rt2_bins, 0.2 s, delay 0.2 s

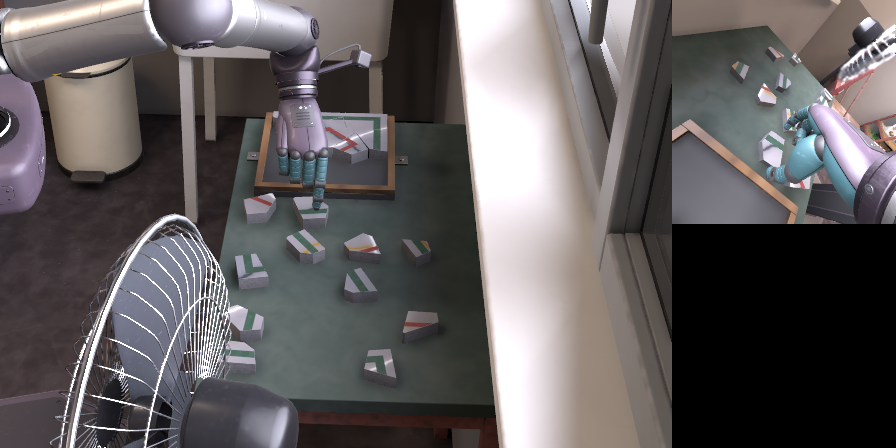R 547 -4 57, 0 -1 -100, -9 -100 1, 47, tips 15 4 125, 14 89 125, 7 43 74, -10 40 66, -21 39 59. Base. Camera 235 -1382 1052, 20 77 -60, 97 -24 1

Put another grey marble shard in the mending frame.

0 128 128 128 128 128 127 132 128 128 128 128 128 128 128 128 128 128 128 128 128 128 128 128 128 128
